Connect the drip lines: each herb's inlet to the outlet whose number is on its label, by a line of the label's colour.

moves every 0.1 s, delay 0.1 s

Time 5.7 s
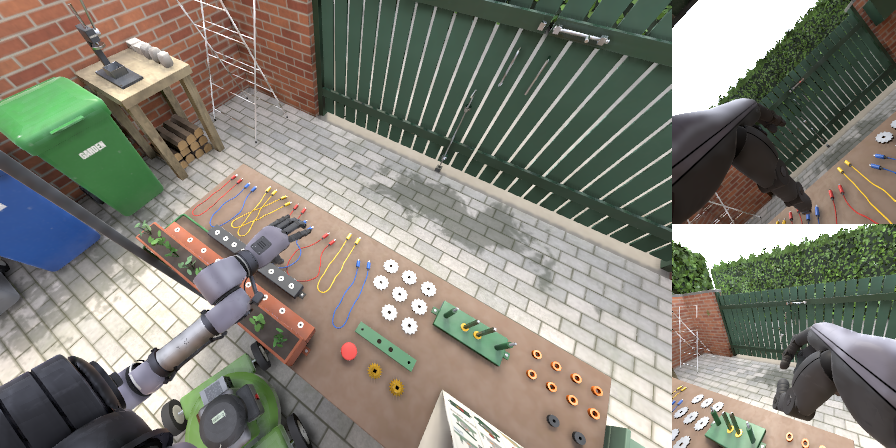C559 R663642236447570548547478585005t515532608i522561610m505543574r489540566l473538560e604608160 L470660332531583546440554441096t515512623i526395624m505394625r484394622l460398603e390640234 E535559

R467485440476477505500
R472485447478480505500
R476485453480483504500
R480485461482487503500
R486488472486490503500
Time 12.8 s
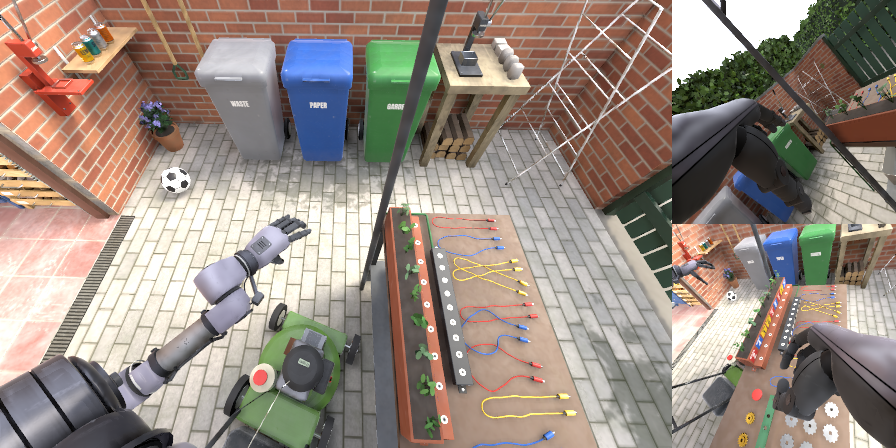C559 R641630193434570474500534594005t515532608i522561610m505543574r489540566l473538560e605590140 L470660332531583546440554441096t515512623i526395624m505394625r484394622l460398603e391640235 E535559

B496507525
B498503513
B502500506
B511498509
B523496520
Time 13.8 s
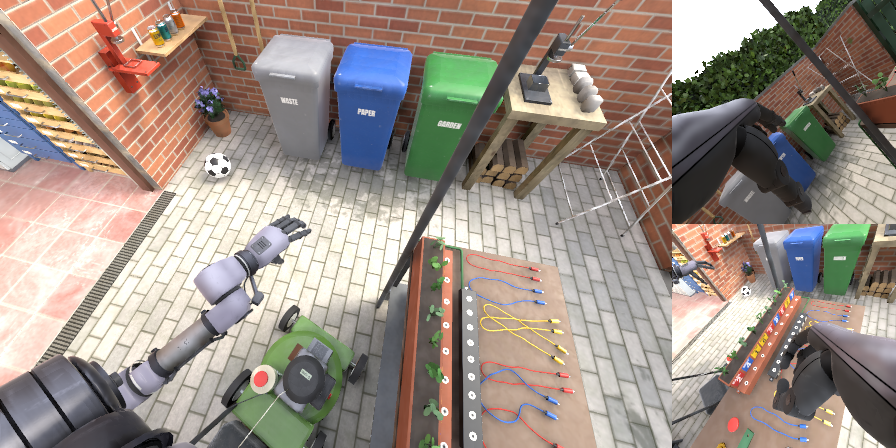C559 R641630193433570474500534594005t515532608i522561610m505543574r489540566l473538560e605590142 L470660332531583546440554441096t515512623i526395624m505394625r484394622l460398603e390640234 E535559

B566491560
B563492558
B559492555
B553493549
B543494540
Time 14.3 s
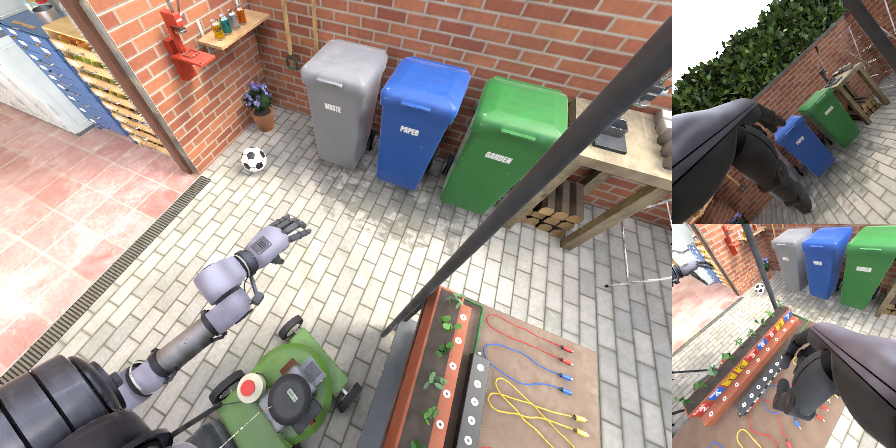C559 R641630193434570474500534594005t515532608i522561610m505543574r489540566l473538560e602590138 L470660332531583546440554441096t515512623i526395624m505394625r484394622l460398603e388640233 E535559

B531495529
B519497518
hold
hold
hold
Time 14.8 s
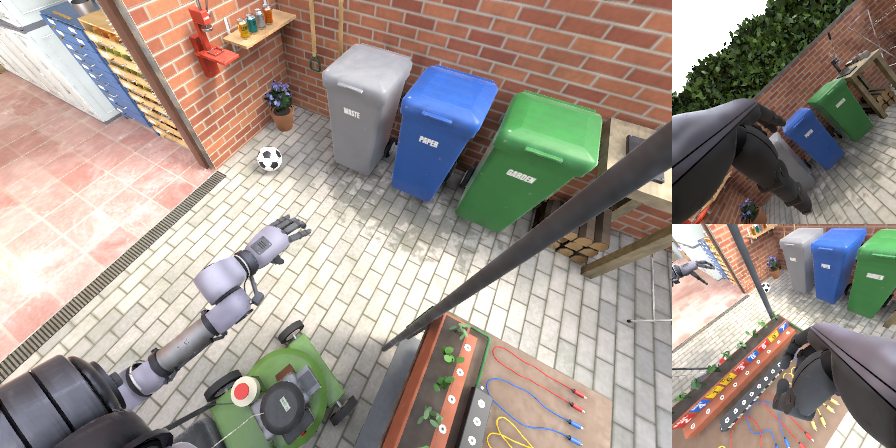C559 R641630193434570474500534594005t515532608i522561610m505543574r489540566l473538560e605590142 L470660332530583546440554441096t515512623i526395624m505394625r484394622l460398603e390640233 E535559

hold
hold
hold
R500501500 L500501500
R500504500e500504500 L500504500e500504500
R500509500e500509500 L500509500e500509500
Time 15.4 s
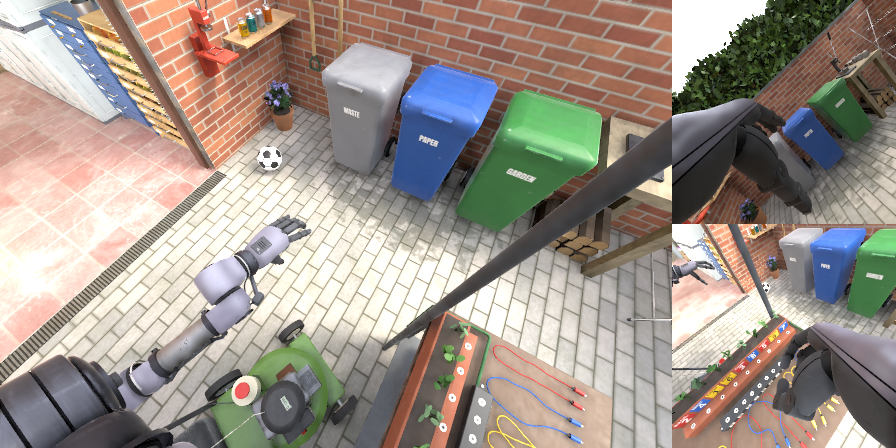C559 R641630193434570474500534594005t515532608i522561610m505543574r489540566l473538560e605590142 L470661332530583546440554441096t515512623i526395624m505394625r484394622l460398603e390640233 E535559

R500515500e500515500 L500514500e500515500
R500520500e500520500 L500520500e500519500
R500525500e500524501 L500525500e502523498
R500526500e500524501 L500526500e502523498
R500523500e500522500 L500523500e501522499
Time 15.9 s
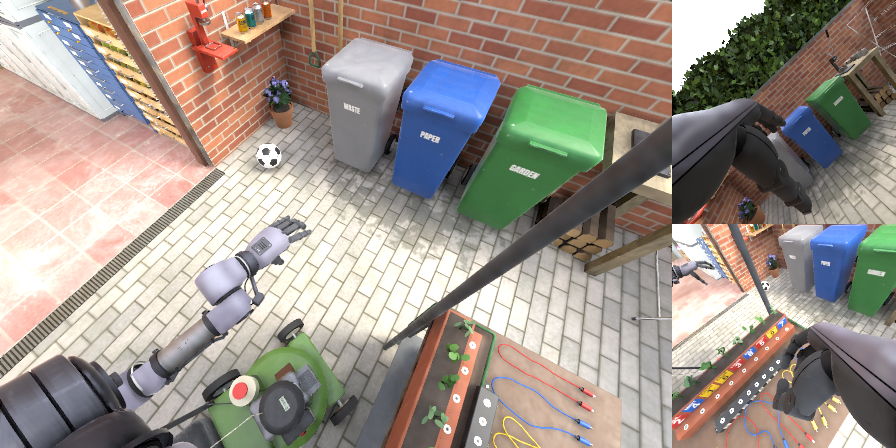C559 R641632193433570474500534594005t515532608i522561610m505543574r489540566l473538560e605590142 L470662332530583546440554441096t515512623i526395624m505394625r484394622l460398603e391639233 E535559

R500521500e500521500 L500522500e500522500
R500521500e500521500 L500521500e500522500
R500521500e500522500 L500522500e500522500
R500522500e500522500 L500522500e500521500
R500521500e500521500 L500521500e499521500
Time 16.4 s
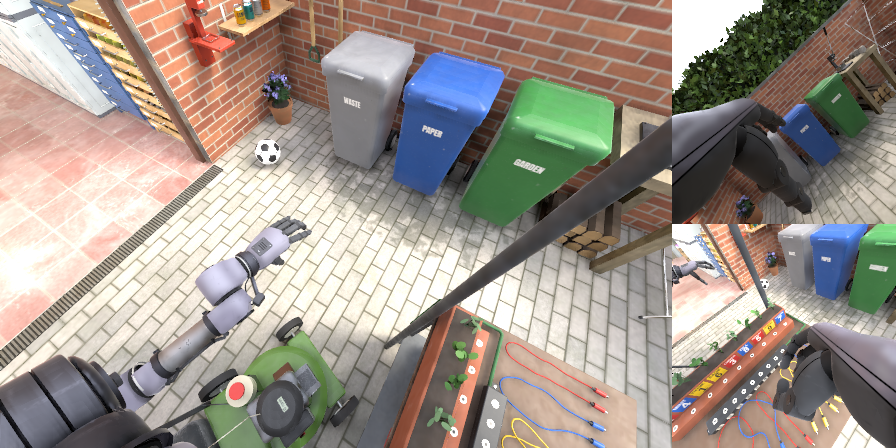C559 R641632193434570474500534594005t515532608i522561610m505543574r489540566l473538560e605590142 L470662332530583546440554441096t515512623i526395624m505394625r484394622l460398603e391639233 E535559

R500520500e500520500 L500520500e500520500
R500521500e500521500 L500521500e500521500
R500522500e500522500 L500522500e500522500
R500520500e500521500 L500520500e499521501
R500521500e500521500 L500521500e500522500
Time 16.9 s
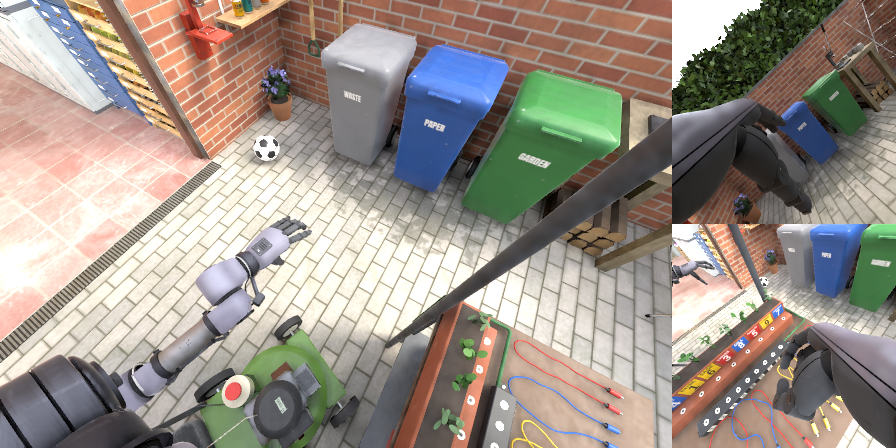C559 R641632193434570474500534594005t515532608i522561610m505543574r489540566l473538560e605590142 L470662332530583546440554441096t515512623i526395624m505394625r484394622l460398603e391639233 E535559

R500520500e500521500 L500520500e500521500
R500521500e500521500 L500522500e500521500
R500521500e500521500 L500521500e500521500
R500519500e500520500 L500519500e499520501
R500515500e501517499 L500515500e497519503
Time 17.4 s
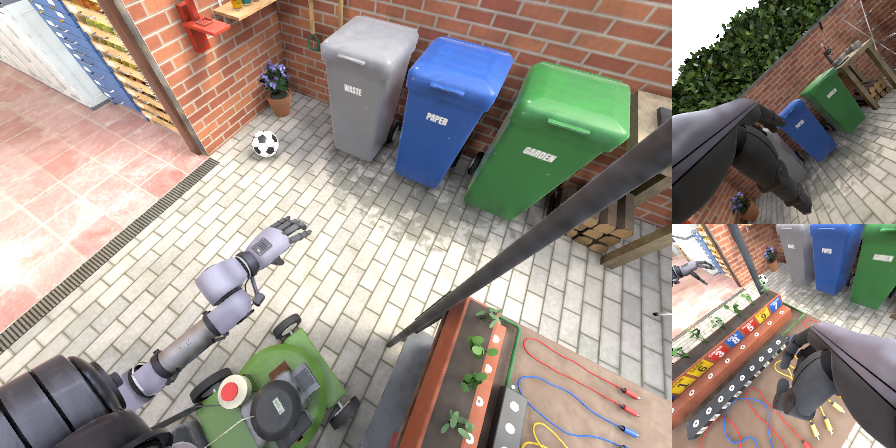C559 R641632193434570474500534594005t515532608i522561610m505543574r489540566l473538560e605590142 L470662332530583546440554441096t515512623i526395624m505394625r484394622l460398603e391639233 E535559

R500509500e501512499 L500509500e497514503
R500504500 L500504500
hold
hold
hold
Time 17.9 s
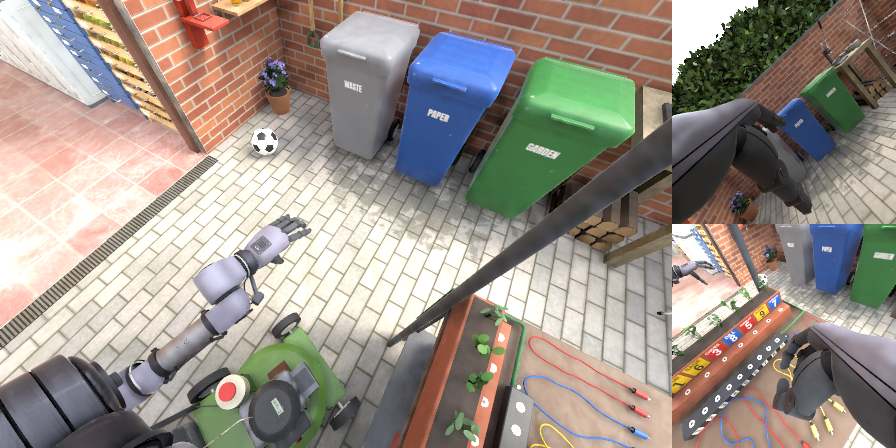C559 R641630193434570474500534594005t515532608i522561610m505543574r489540566l473538560e605590142 L470660332530583546440554441096t515512623i526395624m505394625r484394622l460398603e390640234 E535559

hold
E498500
E485500
E462501
E432501
E402502
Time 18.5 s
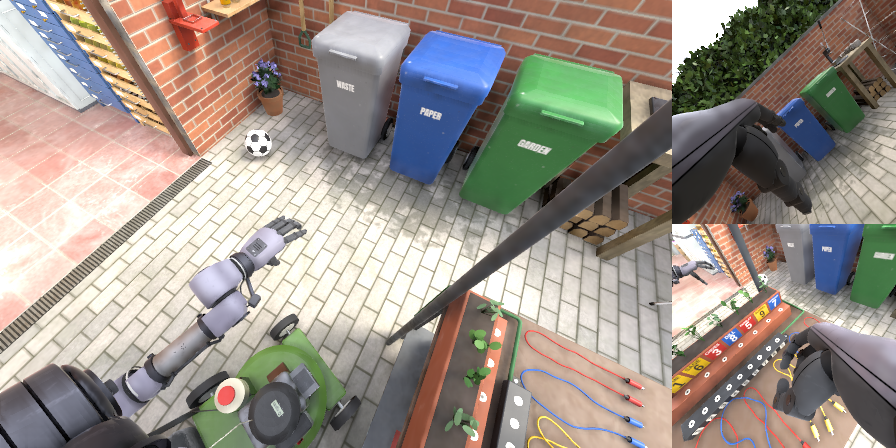C559 R643630200435570471495534594005t515532608i522561610m505543574r489540566l473538560e610590148 L465660330528583548443554438096t515512623i526395624m505394625r484394622l460398603e390640228 E532559

E376502
E354502
E340502
E332503
E332503
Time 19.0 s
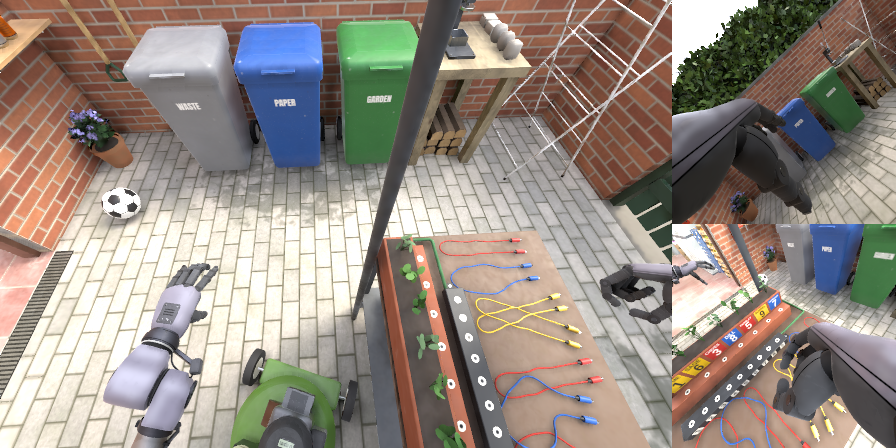C559 R635630292465570438440534572005t515532608i522561610m505543574r489540566l473538560e640590230 L415660291494583555491554417096t515512623i526395624m505394625r484394622l460398603e416640163 E495559

E341503
E358502
E381502
E411501
E444501
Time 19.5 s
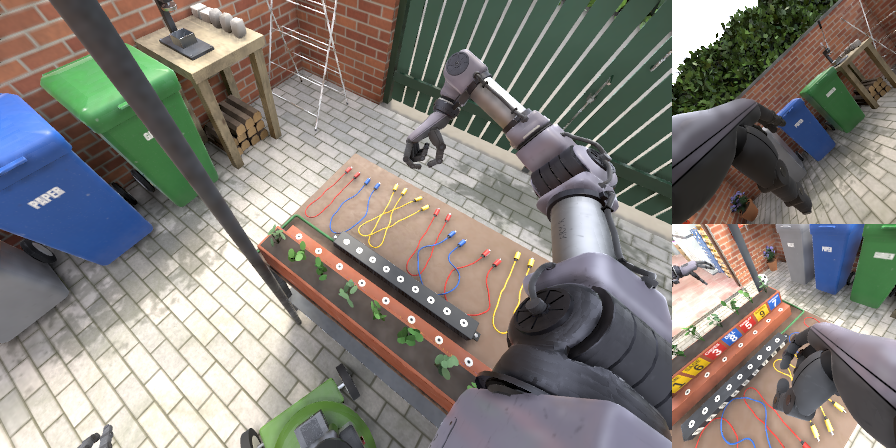C560 R550630372521570432406534506005t515532608i522561610m505543574r489540566l473538560e599590333 L400660210456583533555554436096t515512623i526395624m505394625r484394622l460398603e494640124 E448560

hold
hold
hold
hold
hold
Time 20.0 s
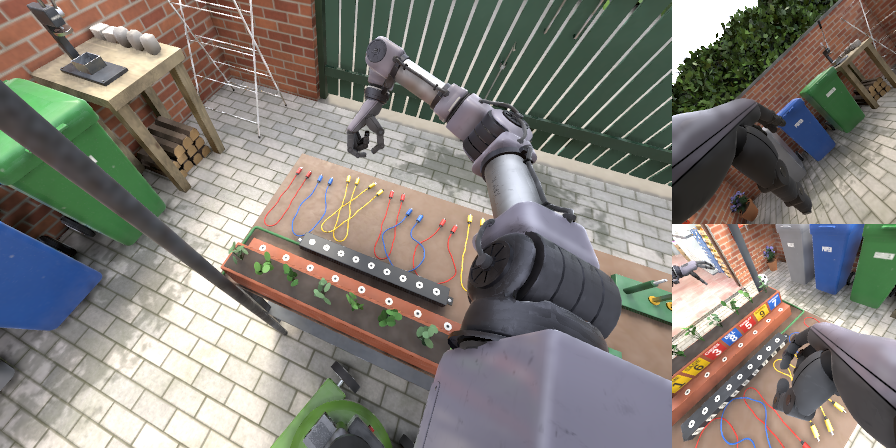C560 R523630379534570437407534488005t515532608i522561610m505543574r489540566l473538560e578589350 L407660192450583524566554448096t515512623i526395624m505394625r484394622l460398603e515639125 E437560

hold
R498500502504501499500
R495501505510502497500
R490509512519504494500
R485519518526506491500
R484530521532505491500
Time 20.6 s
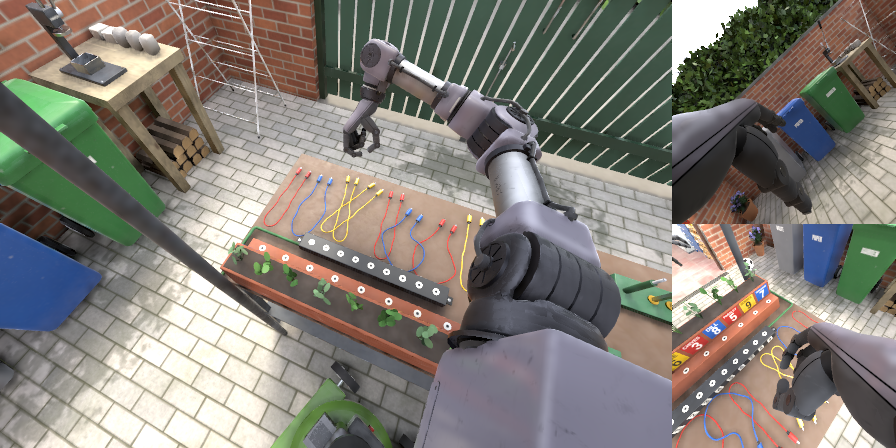C560 R520632383536579451409541499005t515532608i522561610m505543574r489540566l473538560e579588350 L407660192450583524566554448096t515512623i526395624m505394625r484394622l460398603e515639125 E437560

R485537523534504493500
R489541523536502496500
R493542521536501500500
R497543518535500503500
R500541514533499505500
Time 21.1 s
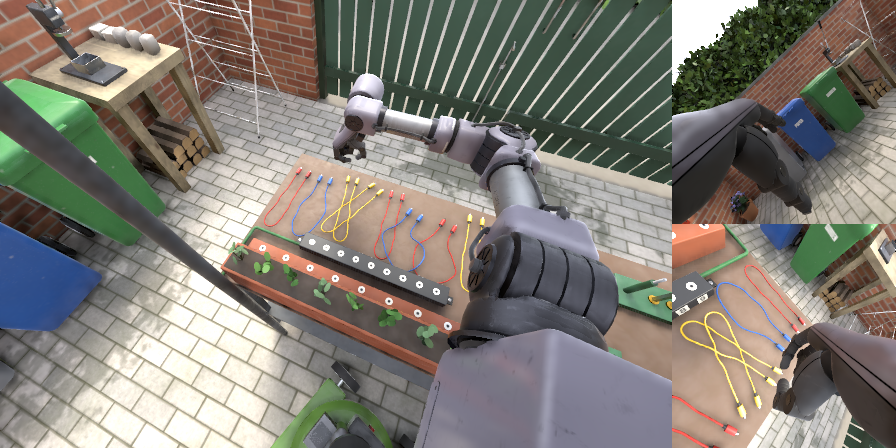C560 R514653396541591502413539531005t515532608i522561610m505543574r489540566l473538560e583596346 L407660192450583524566554448096t515512623i526395624m505394625r484394622l460398603e515639125 E437560

R502538511529499507500
R504535509526500508500
R506533507524500509500
R508531505523500509500
R509529504521501509500
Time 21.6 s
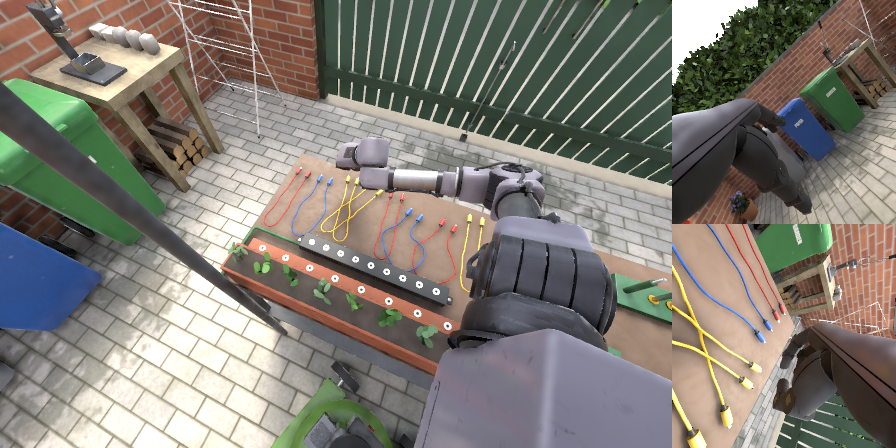C560 R515670403530584545410509543005t515532608i522561610m505543574r489540566l473538560e592610335 L407660191450583524566554448096t515512623i526395624m505394625r484394622l460398603e515639125 E437560

R509527503518501508500
R507524501513500507500
R506521500508500505500
R504515500504500504500
R502509500
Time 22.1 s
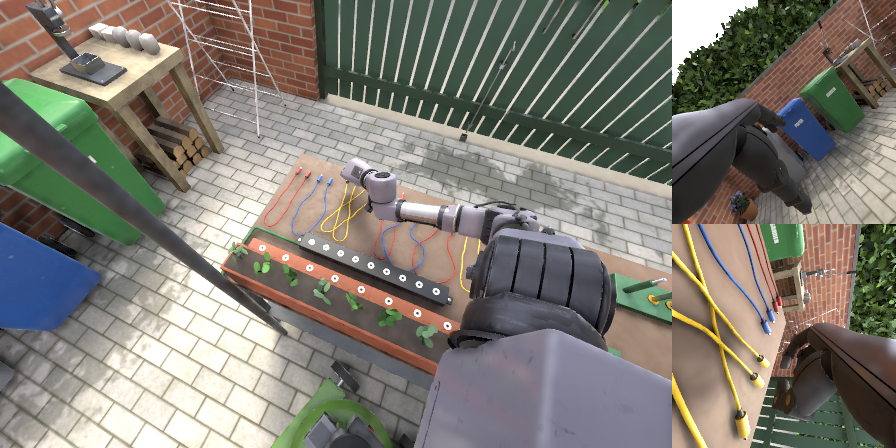C560 R519682405521574564411488543005t515532608i522561610m505543574r489540566l473538560e594625320 L407660191450583524566554448096t515512623i526395624m505394625r484394622l460398603e515639125 E437560

hold
R500501501
hold
hold
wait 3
R501499500
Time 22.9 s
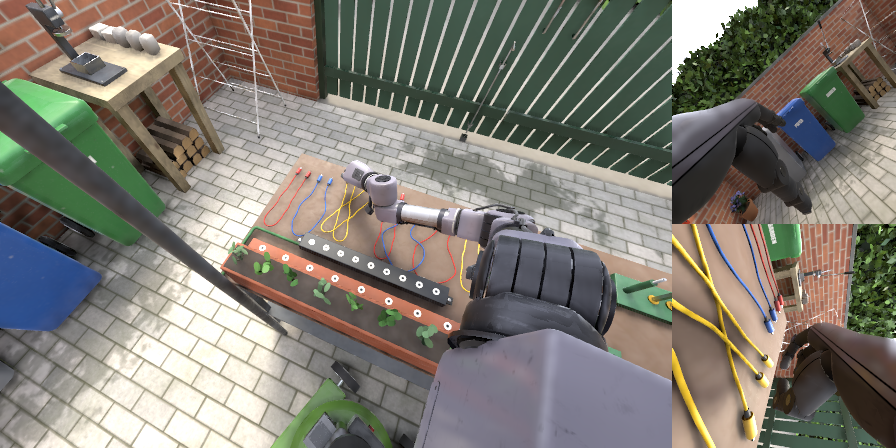C560 R519684405520574564411486543005t515532608i522561610m505543574r489540566l473538560e594626319 L407660192450583524566554448096t515512623i526395624m505394625r484394622l460398603e515639125 E437560

hold
hold
hold
R499511500
R499520499t500502500i500498500
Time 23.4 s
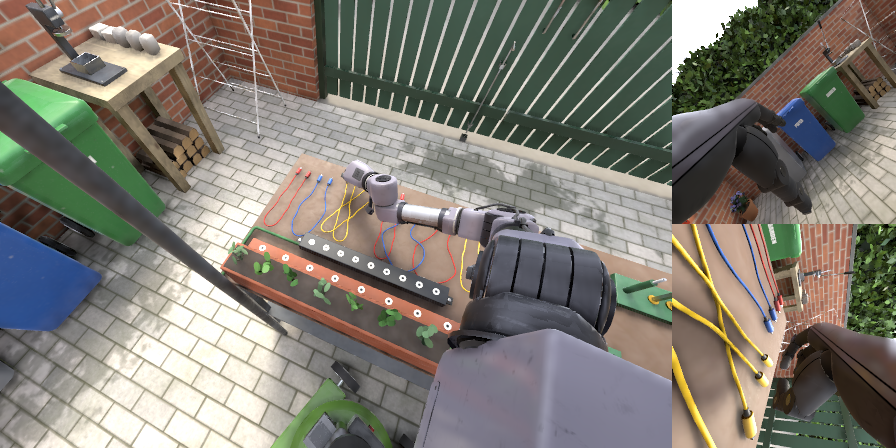C560 R519684405520574564411486543005t515532608i522561610m505543574r489540566l473538560e594626319 L407660192450583524566554448096t515512623i526395624m505394625r484394622l460398603e515639125 E437560

R499523498t500502499i500498499m500500499
R499519499t501505498i500495498m500500497r500500498l500500498
R500513500t500502500i500498500m500501500r500500499l500499500
R500507500t500503501i500496501m500500501r500500501l500500501
Ri500497501r500500501l500500501
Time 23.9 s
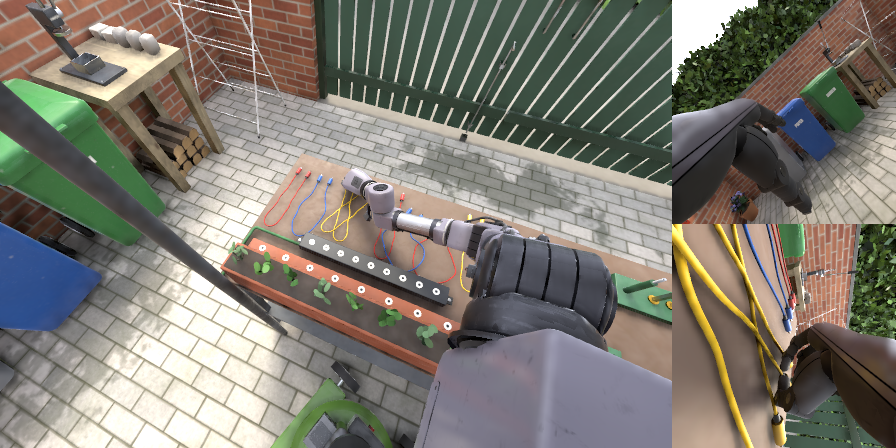C560 R519693405520574564411486543000t516536608i522557609m505544573r489540565l473537559e589633314 L407660192450583524566554448096t515512623i526395624m505394625r484394622l460398603e515639125 E437560

Rt500503500i500496500
Rt500499500
R501501500t501503498i500497498m500500499r500500499l500500499
R501500500t501508496i499493496m500500497r500500497l500500497
R500492499t501511495i499491494
